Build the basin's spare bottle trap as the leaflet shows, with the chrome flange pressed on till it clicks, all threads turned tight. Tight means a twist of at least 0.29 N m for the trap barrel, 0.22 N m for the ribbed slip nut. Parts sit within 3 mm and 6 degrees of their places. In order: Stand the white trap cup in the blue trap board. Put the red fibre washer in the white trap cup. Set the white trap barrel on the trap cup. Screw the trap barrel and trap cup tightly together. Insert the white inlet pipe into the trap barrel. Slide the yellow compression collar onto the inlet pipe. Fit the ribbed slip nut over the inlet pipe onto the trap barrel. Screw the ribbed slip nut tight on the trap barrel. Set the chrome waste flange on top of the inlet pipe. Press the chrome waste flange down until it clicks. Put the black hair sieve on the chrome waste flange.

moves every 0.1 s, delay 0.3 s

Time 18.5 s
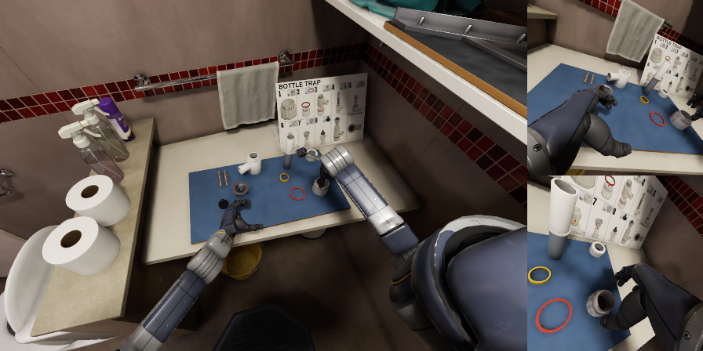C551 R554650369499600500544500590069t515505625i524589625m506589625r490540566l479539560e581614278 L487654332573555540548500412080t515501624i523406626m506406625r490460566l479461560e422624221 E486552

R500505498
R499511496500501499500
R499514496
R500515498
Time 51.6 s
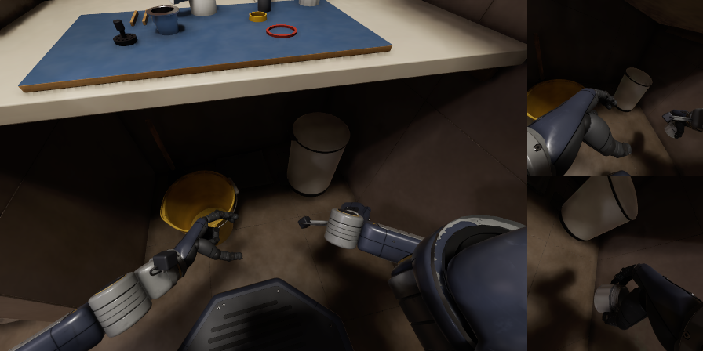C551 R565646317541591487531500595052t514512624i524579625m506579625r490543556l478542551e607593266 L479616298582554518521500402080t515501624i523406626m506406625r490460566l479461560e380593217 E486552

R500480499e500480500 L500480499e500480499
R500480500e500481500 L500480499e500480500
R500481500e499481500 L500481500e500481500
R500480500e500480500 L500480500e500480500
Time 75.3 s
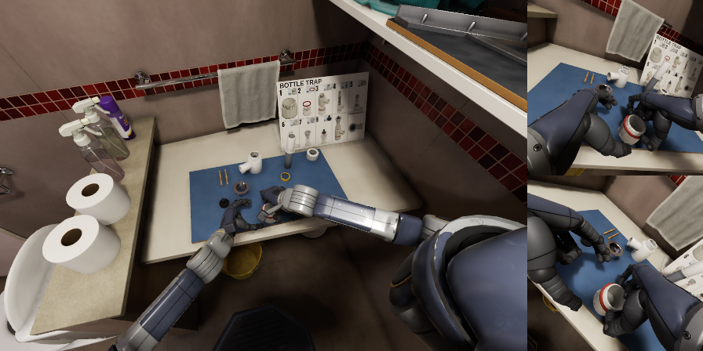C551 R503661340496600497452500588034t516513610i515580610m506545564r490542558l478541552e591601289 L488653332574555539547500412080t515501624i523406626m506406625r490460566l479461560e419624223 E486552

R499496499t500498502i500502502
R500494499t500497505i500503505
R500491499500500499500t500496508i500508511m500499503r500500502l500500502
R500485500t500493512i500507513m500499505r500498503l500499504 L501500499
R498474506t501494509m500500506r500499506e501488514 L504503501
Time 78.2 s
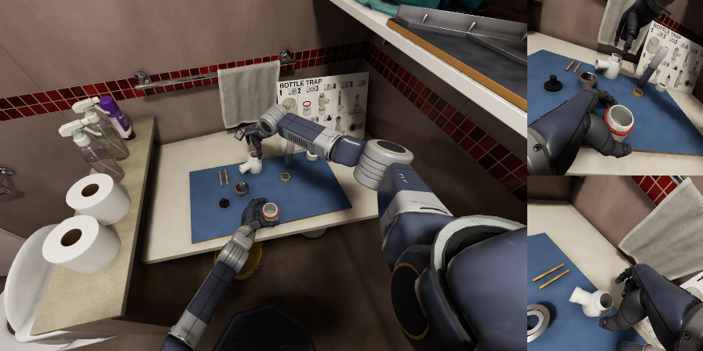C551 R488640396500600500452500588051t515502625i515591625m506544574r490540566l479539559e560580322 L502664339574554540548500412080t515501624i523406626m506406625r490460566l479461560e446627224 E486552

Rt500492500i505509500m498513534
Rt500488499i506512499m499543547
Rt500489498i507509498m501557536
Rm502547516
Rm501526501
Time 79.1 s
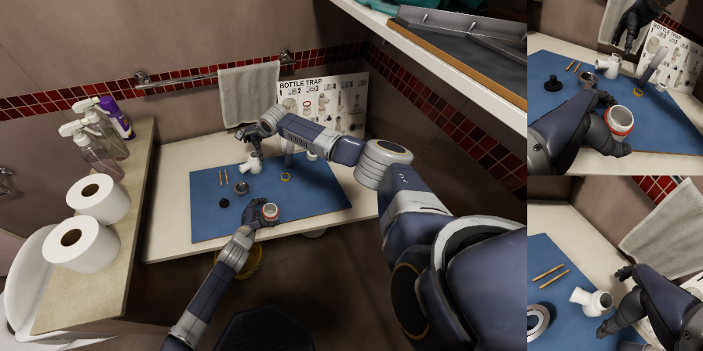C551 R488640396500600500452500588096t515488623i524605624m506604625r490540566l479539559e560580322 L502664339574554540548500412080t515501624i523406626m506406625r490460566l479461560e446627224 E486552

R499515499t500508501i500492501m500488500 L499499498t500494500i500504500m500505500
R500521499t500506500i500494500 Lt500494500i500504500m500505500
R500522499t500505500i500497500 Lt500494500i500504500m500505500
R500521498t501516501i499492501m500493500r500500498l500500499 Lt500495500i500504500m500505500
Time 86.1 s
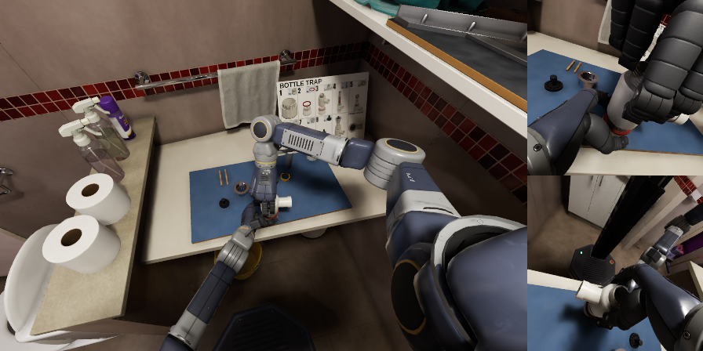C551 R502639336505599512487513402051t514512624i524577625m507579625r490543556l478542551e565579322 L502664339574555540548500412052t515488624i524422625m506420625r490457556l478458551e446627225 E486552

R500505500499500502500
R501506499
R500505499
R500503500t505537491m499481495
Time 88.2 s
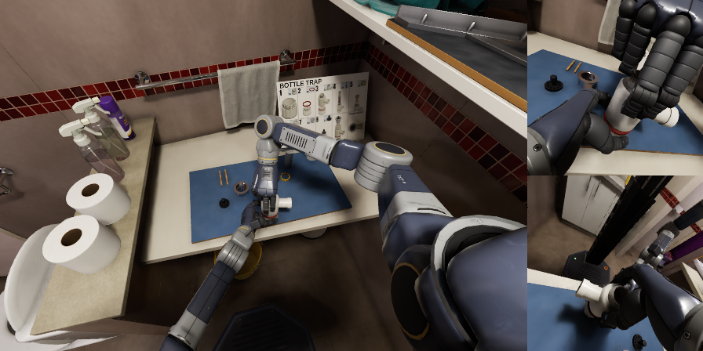C551 R503643340502600500487500401051t516512624i524578625m506579625r490543556l478542551e560581322 L502664340574555540548500412052t516487624i524422625m506420625r490457556l478458551e446627225 E486552

R500501499500543500500e534516477 L501500498
R499501499500543500500
R499501499500543500500
R499501499500543500500e529515470
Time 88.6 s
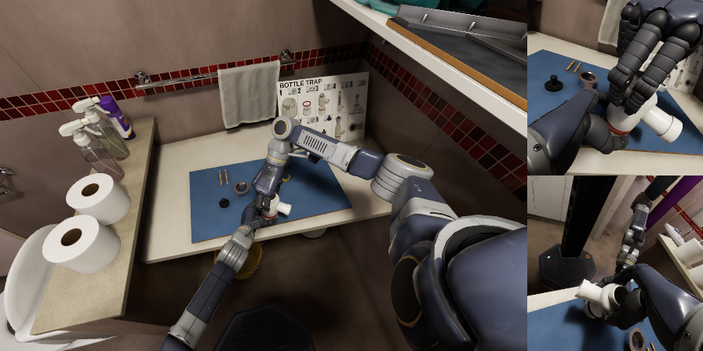C551 R502643339502600499441500420051t516512624i524578625m506579625r490543556l478542551e570585317 L502664340574555540548500412052t515487624i524422625m507420625r490457556l478458551e446627225 E486552

R499501500500540500500
R499500500500525500500
hold
hold
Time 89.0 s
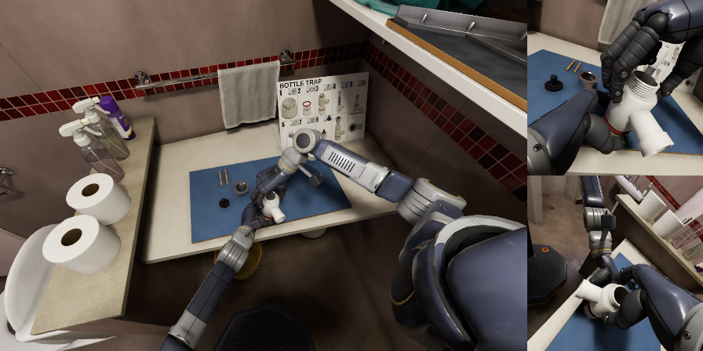C551 R502643340501600498404500471051t516512624i524578625m506579625r490543556l478542551e584592305 L502664340574555540548500412052t515487624i524421625m507419625r490457556l478458551e445627225 E486552

Rt501537491
R500500499t501529495i498485498m500486497
Rt500510499i499495499m500495499
Rt500499500i500501500m500501500
Rt500498500i500502500m500502500
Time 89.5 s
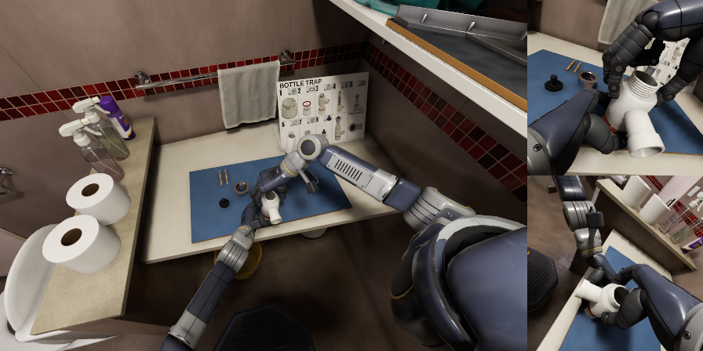C551 R502643340500600498401500485052t516512624i524578625m506579625r490543556l478542551e587594300 L502664340574555540548500412052t515487624i524422625m507419625r490457556l478458551e446627225 E486552

R500498499t500497500i500503500m500503500
R500490499501500500500t500496500i500504500m500504500
R500483500503504500500t500491500i500511500m500510500r500499504l501498502
R500488499502521500500t499494500i500509500m500507500l500499503
R500496498500539500500t499497500i500505500r500498507l501498505e514508478
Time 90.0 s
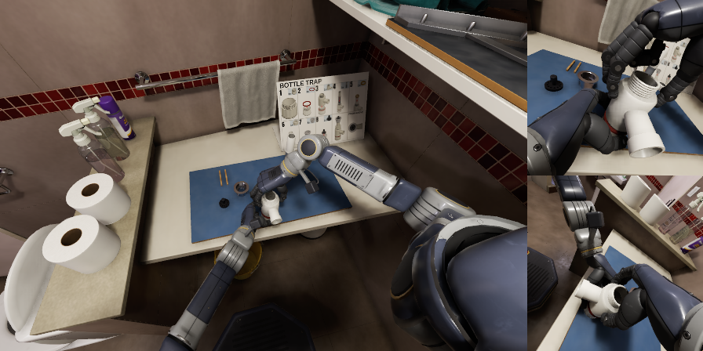C551 R502643340500600498401500485057t516509624i524580625m507582625r490543556l478542551e587594300 L502664339574555540548500412052t515487624i524422625m507420625r490457556l478458551e446627225 E486552

R499499498500546500500t499501500r500499503l500499503e509512476
R499499498500547500500r500500502
R499499499500548500500r500500502l500500502
R499499500500549499500t500501500r500500503
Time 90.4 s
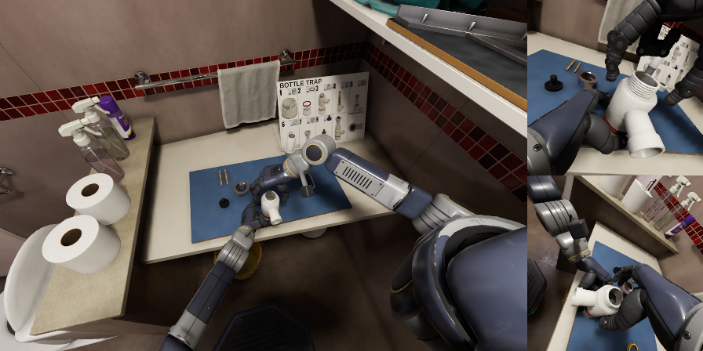C551 R503638340500600500401500517073t515502625i524590625m507590626r490541560l478540554e592595295 L502664339574555540548500412052t515487624i524422625m507420625r490457556l478458551e445627225 E486552

R499500500500549499500r500500502
R499500500500549499500r500500502l501500502
R500500499500550499500
R500501499500550499500e455514513
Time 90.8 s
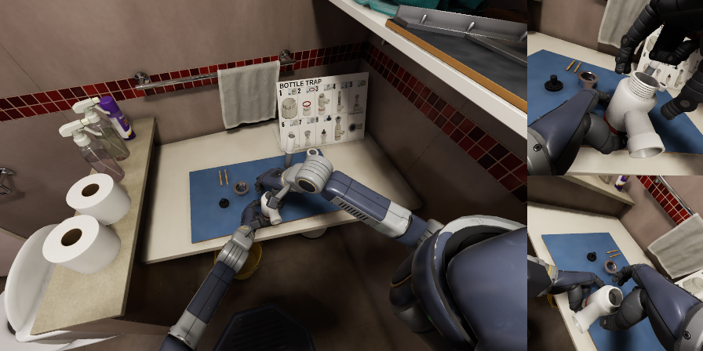C551 R502638340500600500438500578072t515503625i524590625m507590626r490541564l478539557e587606286 L502664340573555540548500412052t515487624i524422625m507420625r490457556l478458551e445627225 E486552

R500501499500549498500
R500502499500547498500e458501522
R500510497500530499500
R500517498500511499500
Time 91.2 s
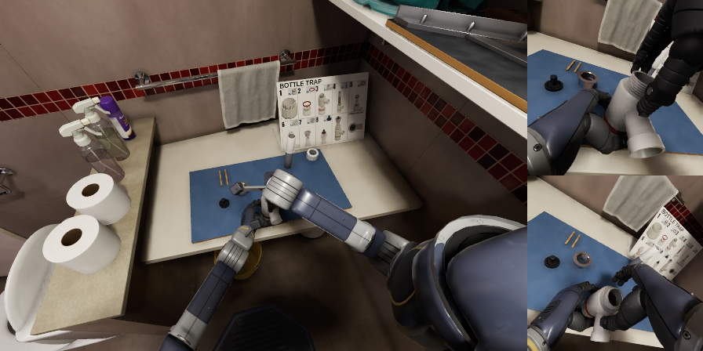C551 R502638340499600500509500600071t515504624i524590625m507590625r490541565l479539559e569616286 L502664340574555540548500412052t515487624i524422625m507420625r490457556l478458551e446627225 E486552

R501513498
hold
hold
hold
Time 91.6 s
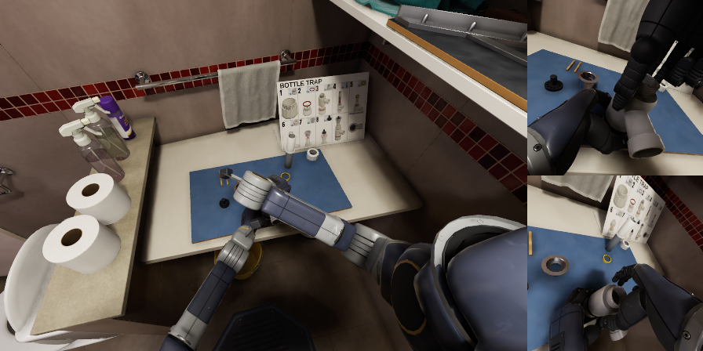C551 R503642340500600501553500585071t515504624i524590625m507590625r490541565l479539559e558617290 L503664339574555540548500412052t515488624i524422625m507420625r490457556l478458551e446627225 E486552

hold
R500500499t500503500i500497500m500497500
Rt500504500i500495500m500495500
Rt500504500m500495500
Rt500504500i500495500m500495500
Rt500504500i500495500m500495500
Rt500504500i500495500m500495500 Lt503464491
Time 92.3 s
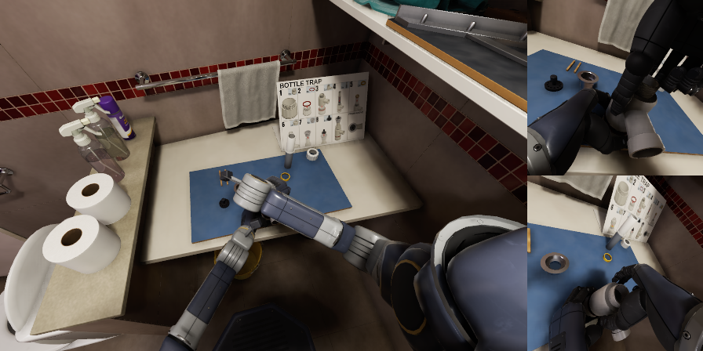C551 R502643340500600500552500585067t515506624i524587625m506587626r490541565l479539559e557618290 L502664339574555540548500412052t515487624i524422625m507420625r490457556l478458551e446627225 E486552

Rt500504500i500495500m500495500
Rt500499500i499500500m500500499
Rt500512499i499495499m500494498
Rt501526496i499488498m499488497r500500497l500500497
Rt503537491i499482497m499482495
Rr500500497
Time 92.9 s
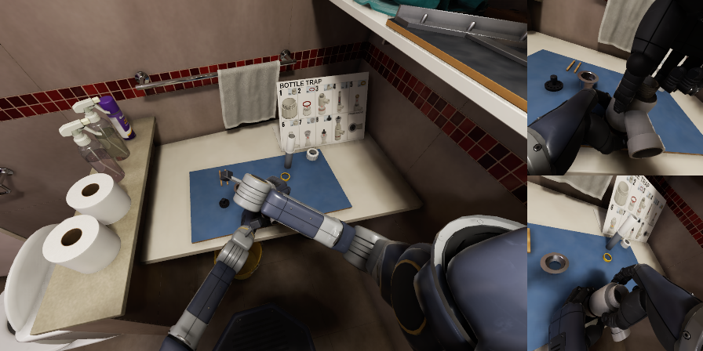C551 R503643340500600500552500585056t515510625i524581626m506582625r490541565l479539559e557618290 L502664339574555540548500412052t515488624i524422625m507420625r490457556l478458551e446627225 E486552

Rt503536491i498480497m500480495r500500497l501501498
Rl501501498
Rt502536491r500500497l501501498
Rr500500497l500500498 Lt502470494i498516497m500516496
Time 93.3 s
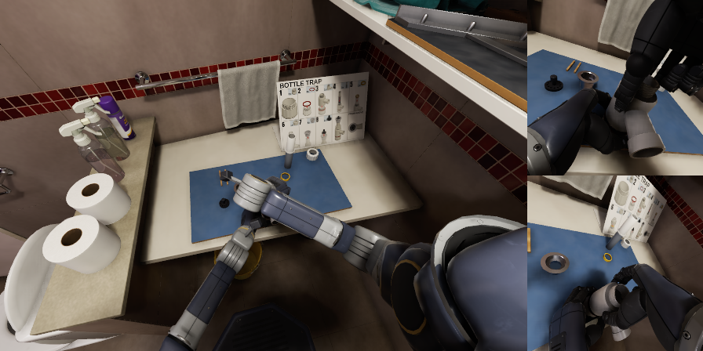C551 R502643340500600500552500585052t515513624i524580625m506580625r490541562l479539556e557618289 L502664339573555540548500412052t515488624i524422625m507420625r490457556l478458551e446627225 E486552

Lt501488499i499506499m500506499
Rr500501497l500500498 Lt500501500i500499500m500499500
Lt500502500i500498500m500498500
Lt500502500i500497500m500497500
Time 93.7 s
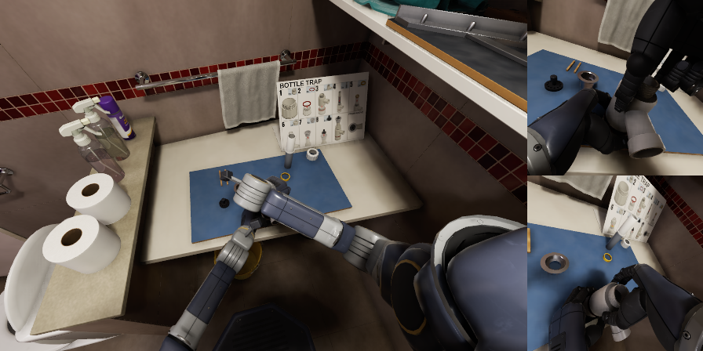C551 R503643340500600500552500585052t515513625i524579625m506580625r490541559l479540553e557618290 L502664339573555540548500412052t515488624i523422625m507420625r490457556l478458551e446627225 E486552

Rr499501499l500501499 Lt500503500i500496500m500496500
Lt499507500i500493500m500493500r500501502l500501501
Lt499504500m500496500r500502506l501502505
Lt500501500i500497500r500501504l500501504
Lr500501503l500501503
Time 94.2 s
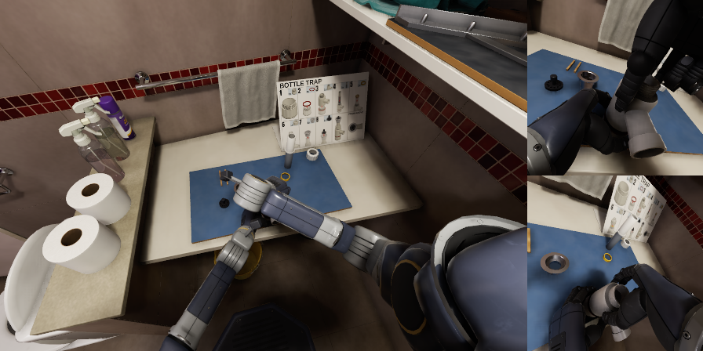C551 R502643340500600500552500585052t515513625i524579625m506580625r490542557l479541552e557618289 L502664339574555540548500412059t516491624i524418625m507416625r490457556l478458551e446627225 E486552

Lr500502504l501502503
R499497500 L500499498t500499500l501502503
R499494500500498501500 L501499497
R500495500500480501500e517500494 Lr500500502l500500501
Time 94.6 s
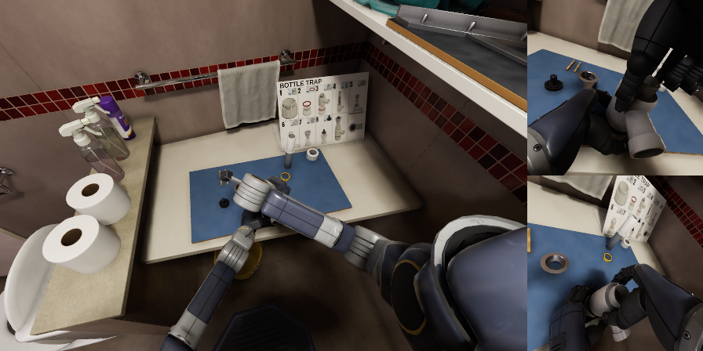C551 R502643340500600500552500585052t515513625i524579625m506580625r490542556l478541551e557618289 L502664339574555540548500412068t515495624i524413625m507412625r490459561l478460555e446627225 E486552

R500497499500459500500e535500483 Ll500499501
R500498498501450500500e544495480
R500498498501449501500 Lr500499501l500499501
R500499499500449501500e547478496
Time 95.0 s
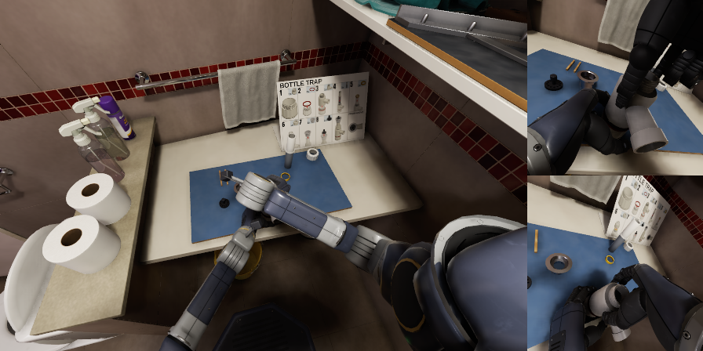C551 R502642340499600500541500591052t515513625i524579625m506580625r490542556l478541551e561617288 L503664339574555540548500412067t515494624i524413625m507412625r490461564l479462558e446627224 E486552

R499499499500448500500
R500500499500449500500
R500500499499451501500
R500498499499453501500
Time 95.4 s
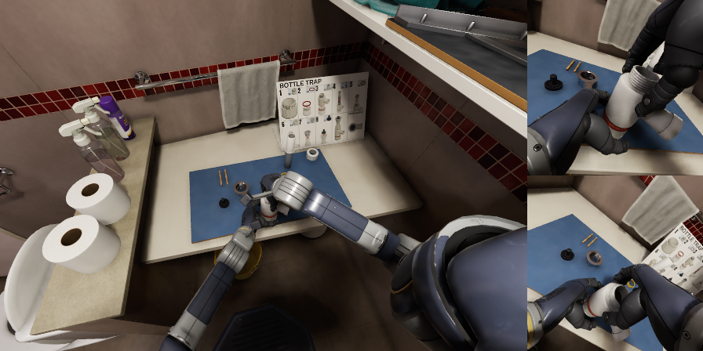C551 R502642340500600500465500594052t515513625i524579625m506580625r490542556l478541551e580612283 L502664339574555540548500412067t515494624i524413625m507412625r490460566l479461559e445627225 E486552

R500497500500454501500
R499497501500454501500
R498497500500452501500
R498498499500450501500
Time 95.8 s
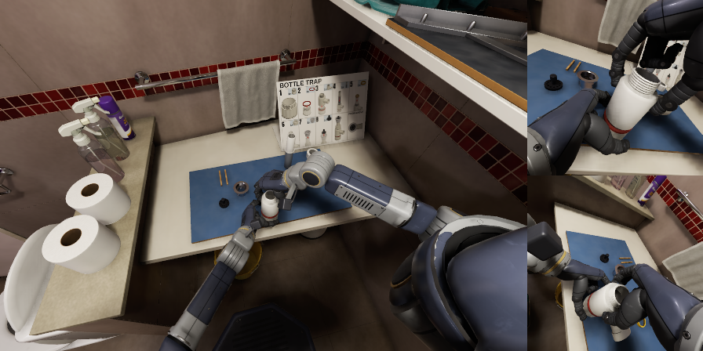C551 R502642339501600499410501544052t515513625i524579625m506580625r490542556l478541551e593595292 L502664339574555540548500412067t515494624i524413625m507412625r490460566l479461559e445627224 E486552

R499498499500449501500
R499499499500449501500e463485535
R499499499500449500500
R499499499501448500500e455482530
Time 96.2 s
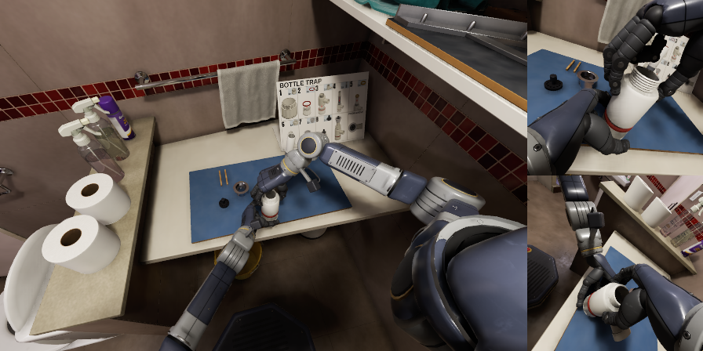C551 R502642340500600499404500472052t515513625i524579625m506580625r490542556l478541551e587588304 L503664339574555540548500412067t515494624i524413625m507412625r490460566l479461559e445627224 E486552

R499498499501448500500
R499498499500459500500
R499499499500480500500
hold
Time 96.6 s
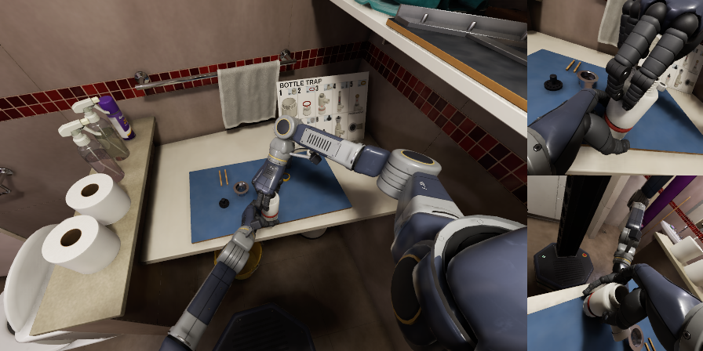C551 R502642340500600499452500412052t515513625i524579625m506580625r490542556l478541551e570581318 L503664339574555540548500412067t515494624i524413625m507412625r490460566l479461559e445627224 E486552

hold
R501499498500500500500
hold
hold
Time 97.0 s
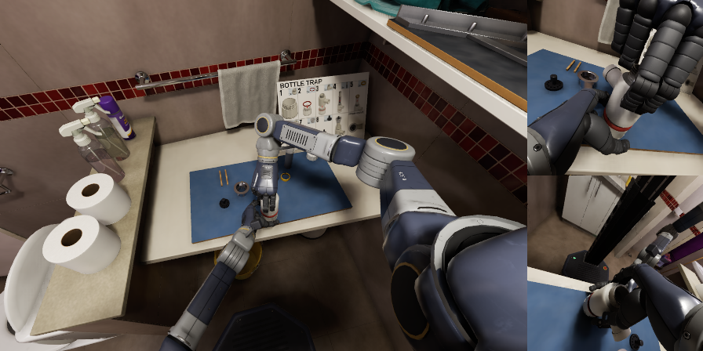C551 R502641340500600500488500401052t515513625i524579625m506580625r490542556l478541551e561578323 L503664339574555540548500412067t515494624i524413625m507412625r490460566l479461559e445627224 E486552

hold
hold
R501500499 Lt500495500i500505500m499505500
R501500500501500502500
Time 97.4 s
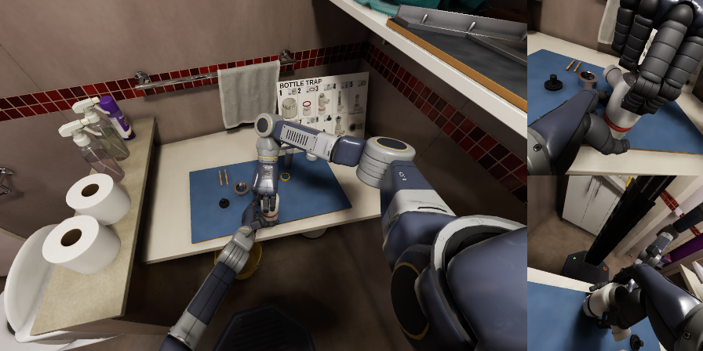C551 R502641340500600499489499401052t515513625i524579625m506580625r490542556l478541551e561579323 L503664339574555540548500412067t515494624i524413625m507412625r490460566l479461559e445627224 E486552

Re502497501 L499500499i500505500m500505500
Lt500496500i500505500m500501500
L499499499t500496500i500505500m500499500
Li500499500m500499500
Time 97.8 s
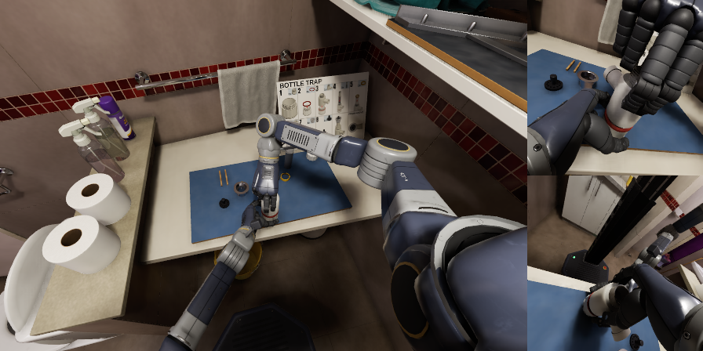C551 R503642340499600500489500401052t515513625i524579625m506580625r490542556l478541551e561579322 L503664339574555540548500412059t515490625i524417625m506416625r490460566l479461559e445627224 E486552

Lt500488499i499506500m500507499r500500499l500500499
Rt504537490m499482495r500501499 Lt502475496i499513499m500514498r500500497l500500497
Lt503465492i498520497m499519496l501500497
R500499498500504500500 Lr500500497
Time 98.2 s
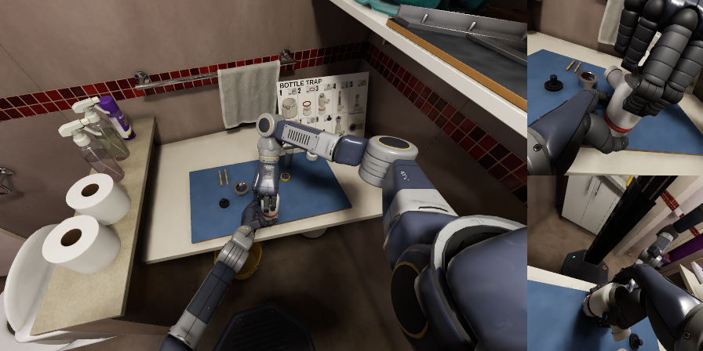C551 R502642340498600500489500401052t515513625i524579625m506580625r490542556l478541551e562578323 L502664339574555540548500412057t515488625i524418625m506416625r490460566l479461559e446627224 E486552

R500499498500522500500 Lt503464490i498520496m499519495r500500497l501499498
R501499499500541500500e535513483 Ll500500498
R501499499500550500500 Lr500500497l500500498
R501499498501552500500e543516471 Ll500500498
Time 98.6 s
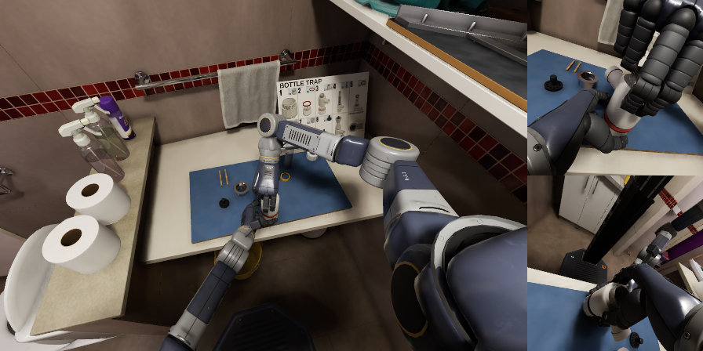C551 R502642340499600500482500402052t515513624i524579625m506580625r490543556l478542551e562578322 L502664339574555540548500412052t515486624i523420625m506419625r491460563l479461556e446627224 E486552

R500499498501552500500 Lr499500497l500499498
R500499498500551500500e536513466
R500499498500550500500
R499500499501548499500 Lr500499498l500499498
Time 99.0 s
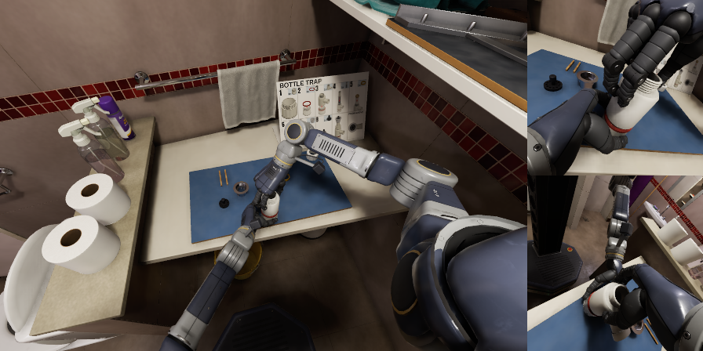C551 R503642340499600501419500441052t515513624i524579625m506580625r490543556l478542551e579585312 L502664339574555540548500412052t515486624i523420625m506419625r491460559l479460554e445627224 E486552

R499500498501546499500
R500500498500544499500
R499500498500544499500 Lr500498499
R499500498501545499500
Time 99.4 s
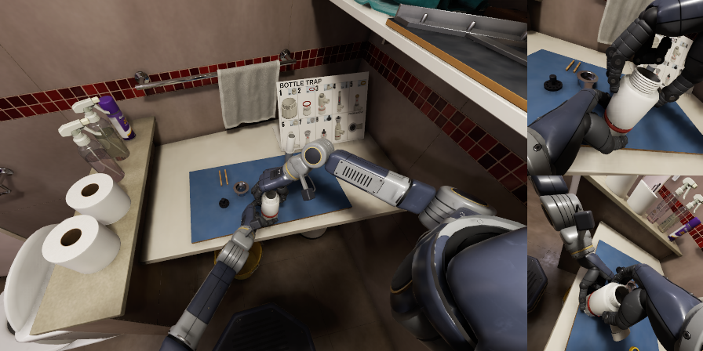C551 R503642340500600501401500512052t515513624i524579625m506580625r490543556l478542551e592590298 L502664339574555540548500412052t515486624i523421625m506419625r490459557l478459552e445627225 E486552

R499499498501547499500
R499499499500550499500
R499499499500552499500t502536490m500481496
R499499499500552498500e449528502
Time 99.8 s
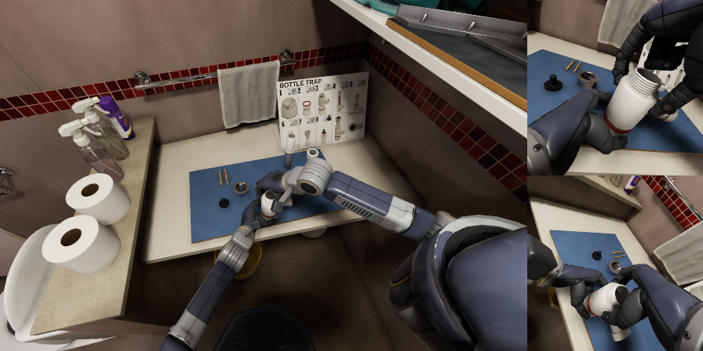C551 R503642340500600501431499572052t515513624i524579625m506580625r490543556l478542551e592599288 L502664339574555540548500412052t514487624i523421625m506419625r490458556l478459551e445627225 E486552

R499500499500552498500 Lt505463490
R500500498500552498500e450509519
R500500497500546498500
R499499498501526499500
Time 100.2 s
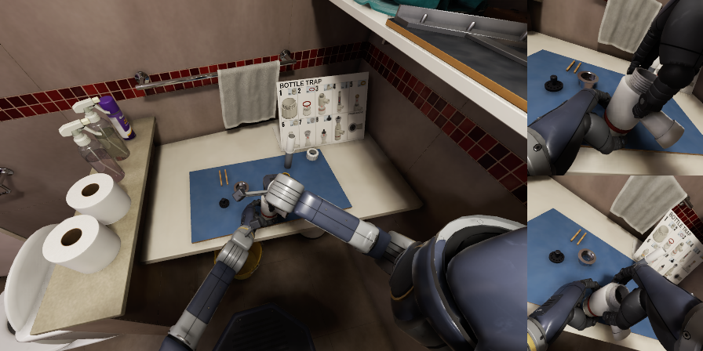C551 R502642340500600500502500600052t514513624i524579626m506580626r490543556l478542551e574615285 L502664339574555540548500412052t514486624i523421625m506419625r490457556l478459551e445628225 E486552

hold
hold
R501499498 Lt505466492i499517497m500516496
Lt502484498i500508499m500507499
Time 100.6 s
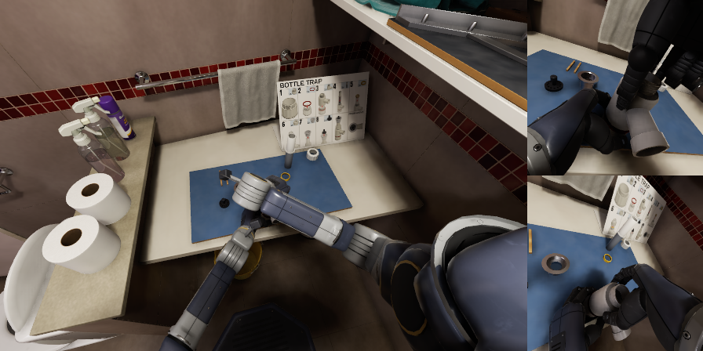C551 R502642340501600500552499585052t514513624i524579626m506580626r490543556l478542551e557617290 L502664339574555540548500412052t514487624i523421625m506419625r490457556l478459551e446627224 E486552

Rt505536491 Lt500501500i500499500m499500500
Lt500502500i499498500m499498500
Lt500502500i499497500m500497500
Lt500502500i500496500m500496500
Lt501508500i500493500m500493500r500502502l500501502
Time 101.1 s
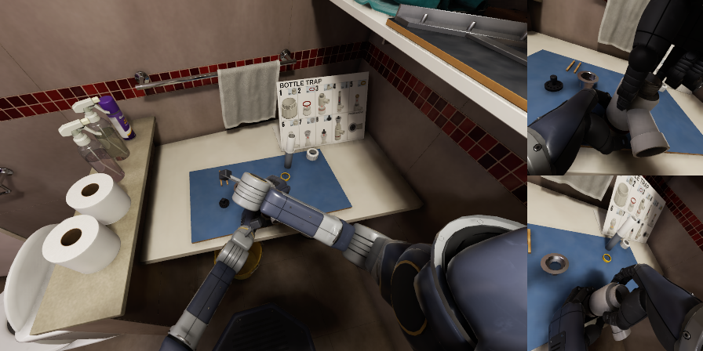C551 R502642340501600500552499585052t514513624i524579626m506580626r490543556l478542551e557617291 L502664339574555540548500412054t514488624i524421625m506419625r490457556l478459551e445627225 E486552

Lt501505500i500495500m500495500r500502506l501502505
Li500497500m500499500r500500505l500501504
Lt500499500r500501503l501502503
Lt500499500r500500502l500501504
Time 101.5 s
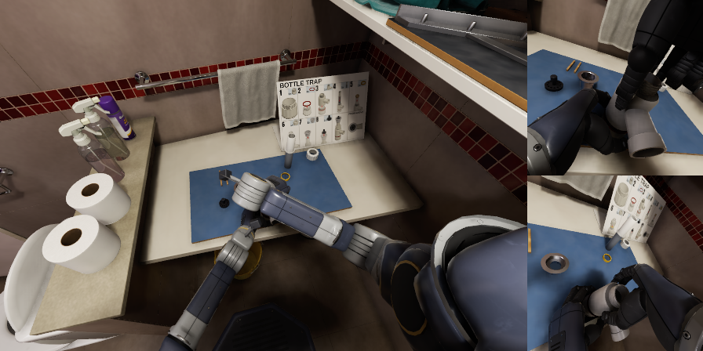C551 R502642339501600500552499585052t516513624i524579626m506580626r490543556l478542551e557617291 L502664339574555540548500412063t514492624i523416625m506413625r490458556l478459551e445627225 E486552

R500499499499484500500t502536490e514499496 L501500498r500500502
R500499499499463500500 L501500497r500500502
R501499499500452500500e544496480 L501499497r500500502l501500502
R501499498501449501500e549488485 Lr500500502
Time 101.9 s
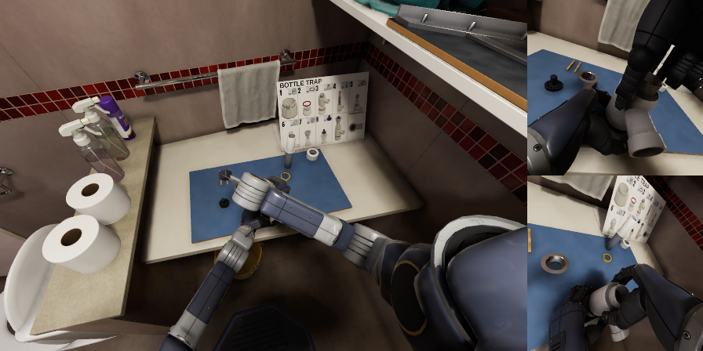C551 R502642339501600500552499585052t516513624i524579626m506580626r490543556l478542551e557617291 L502664339574555540548500412067t515495624i523413625m506412625r490460562l479461556e446627225 E486552

R500499498501448501500 Lr500500502
R500499498500448500500
R500499499500450500500e543460514
R500499499499452501500
